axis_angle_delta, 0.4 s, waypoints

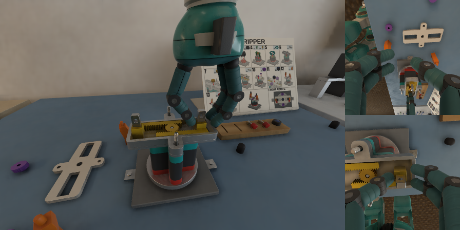R 371 -96 137, 0 -6 -100, -1 -100 6, 23, tips 0 -21 145, 12 20 147, -12 19 146. L 339 251 223, 0 -31 -95, 100 -7 3, 23, tips 0 20 146, 12 -19 147, -12 -19 147. Base. Head -9 30. Camera 197 -15 249, 85 -14 -51, -16 -99 0

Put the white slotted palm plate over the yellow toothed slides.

right position: 0.0 -0.8 -0.1; rotation: -0.13 0.74 -0.66 0.1; gripper: 2.3; thumb: 0.0 0.0 0.0; index: 0.0 0.0 0.0; middle: 0.0 0.0 0.0
left position: 0.0 0.0 0.0; gripper: 2.3; thumb: 0.0 0.0 0.0; index: 0.0 0.0 0.0; middle: 0.0 0.0 0.0
base: 0.0 0.0 0.0
head: 0.1 0.0
